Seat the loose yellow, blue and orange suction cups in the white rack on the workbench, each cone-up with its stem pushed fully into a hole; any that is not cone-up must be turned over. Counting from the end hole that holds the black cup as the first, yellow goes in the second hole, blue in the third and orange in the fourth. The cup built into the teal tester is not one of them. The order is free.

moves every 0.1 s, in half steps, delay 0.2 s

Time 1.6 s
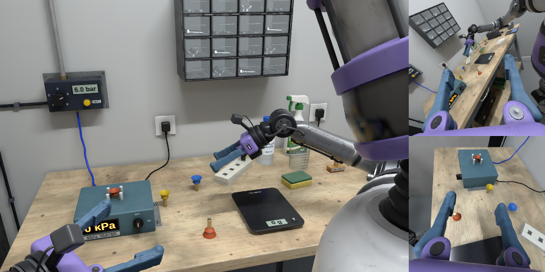C521 R504605468418557505514511598076e624604450 L473576355560507580576528441100e459630258

R440540528496518479493e396546514
R434544529496520475500e386536512
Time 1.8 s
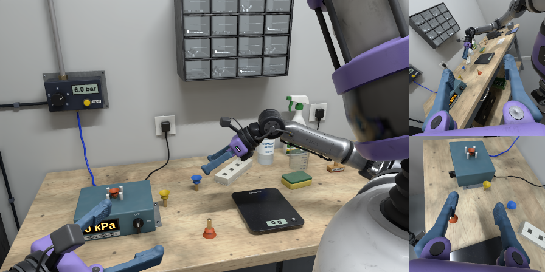C521 R497610472424564511523511597073e613605455 L473576355560507580576528441100e459630258

R427548532499520473494
R425550532499522473500
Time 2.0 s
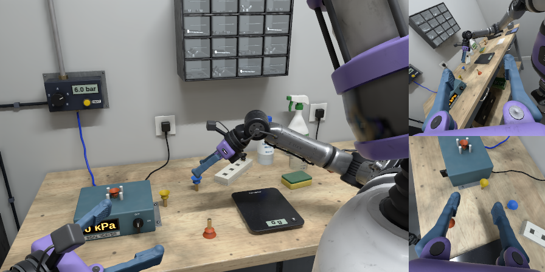C521 R490615475431571515531510595066e600609456 L473577355560507580576528441100e459630258

R427548532497522473500
R434544529496520475500
